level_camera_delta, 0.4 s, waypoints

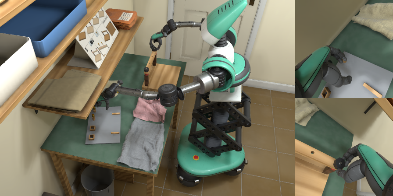R 65 1111 1760, -2 100 -1, -94 -2 33, 20, tips 20 29 123, 20 71 126, 5 58 122, -10 43 56, -22 42 51. L -273 1219 1255, 0 100 0, 87 0 -49, 47, tips 15 -16 125, 23 -77 125, 6 -78 125, -10 -40 66, -21 -39 60. Base. Camera 1286, 0 67 74, 100 0 0

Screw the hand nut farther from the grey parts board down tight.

R499502496500492500483t504534484i501470489m501496499r500500500l500500500 L500500499501501500499t500500500i501500500m500500500r500500500l500500500 B500500500
